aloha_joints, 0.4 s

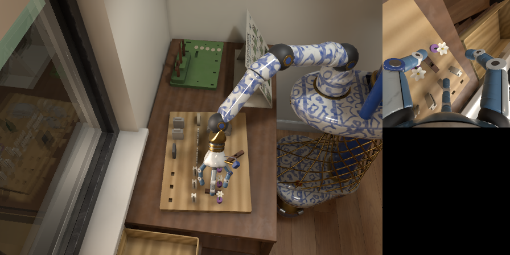R joints -28 64 22 61 15 36 -7, 535 524 103, 0 59 -81, 87 40 29, 84, tips 0 -50 147, 43 25 146, -44 25 147. Torso joints 548. Base. Camera 490 1153 1299, 11 -60 -79, -99 -14 -4
[-0.482, 1.119, 0.390, 1.062, 0.268, 0.637, -0.115, 0.59, 0.000, -0.050, 0.147, 0.043, 0.025, 0.146, -0.044, 0.025, 0.147, 0.548, 0.000, 0.000, 0.000]

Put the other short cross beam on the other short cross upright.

[-0.479, 1.194, 0.400, 1.033, 0.264, 0.605, -0.154, 0.59, 0.000, -0.050, 0.147, 0.043, 0.025, 0.146, -0.044, 0.025, 0.147, 0.548, 0.000, 0.000, 0.000]
